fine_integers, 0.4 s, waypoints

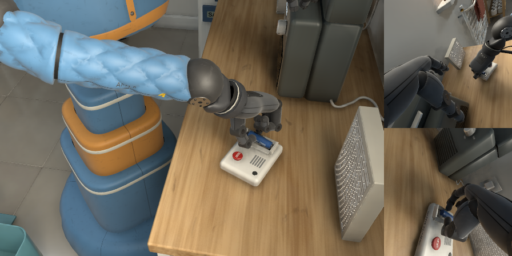R 504 131 35, 26 11 -96, -10 99 8, 6, tips 17 29 107, 25 59 108, 6 45 64, -14 43 57. L 395 234 267, 0 0 -100, -100 0 0, 96, tips 17 13 122, 29 -106 123, 6 -107 125, -18 -107 121. Camera 834 -237 562, -59 38 -72, 56 83 -3
50423,13146,3512,-1233,28673,1408,622,1711,2914,10659,2503,5871,10825,560,4502,6365,-1358,4308,5657,39452,23351,26669,22200,-22194,-18,9600,1690,1266,12196,2906,-10599,12348,560,-10692,12459,-1799,-10700,12100

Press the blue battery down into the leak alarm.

50018,14150,4759,-758,27923,1557,716,1710,3014,10659,2503,6271,10825,560,4359,7285,-1344,4113,6376,39447,23325,26674,22216,-22201,-18,9600,1690,1266,12196,2906,-10599,12348,560,-10692,12459,-1799,-10700,12100
